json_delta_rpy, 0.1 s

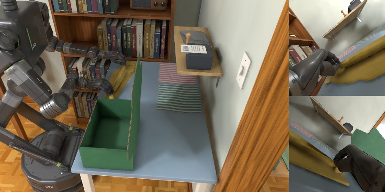R 419 -1 799, 70 -10 -71, 70 -10 71, 0, tips 15 50 120, 20 59 126, 4 57 126, -12 51 122, -28 53 109. L 475 312 799, 70 -11 -70, -69 10 -71, 0, tips 16 -52 120, 23 -59 126, 4 -52 124, -12 -50 122, -28 -51 109. Base. Camera 605 -1078 1623, 1 78 -62, 100 0 1

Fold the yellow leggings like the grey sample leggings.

{"right": {"position": {"x": 0.0, "y": 0.0, "z": -1.0}}}
